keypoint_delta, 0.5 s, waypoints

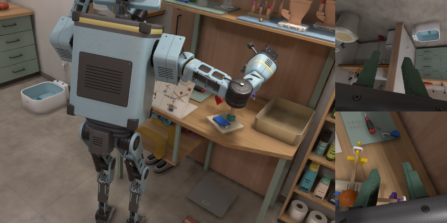R 466 581 1433, -18 65 74, 68 -47 57, 37. L -160 555 1754, -20 74 64, -95 0 -30, 36. Base. Camera 900, 4 53 85, 100 -8 0

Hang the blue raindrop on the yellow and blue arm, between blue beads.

R489567652507534448457526476 L500500500 B500500500
